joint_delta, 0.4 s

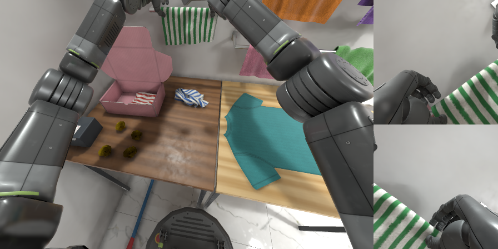R joints 108 -2 -69 39 21 -45 53, 828 7 1126, 71 4 -71, 70 4 71, 16, tips 15 31 125, 21 62 126, 4 61 126, -13 63 121, -27 62 109. L joints 99 25 -51 57 43 -41 19, 821 197 1134, 70 -13 -71, -70 13 -71, 30, tips 15 -24 124, 21 -69 125, 4 -69 125, -13 -69 121, -27 -72 109. Torso joints 177. Base. Head 8 42. Camera 162 13 1251, 61 10 -79, 14 -99 -2

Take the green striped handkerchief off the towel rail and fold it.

R501502491501505501505485t500506499i500494499m500496499r500493500l500491500 L500499500498500501499501t500500500i500501500m500500500r500500500l500500500 B500500500
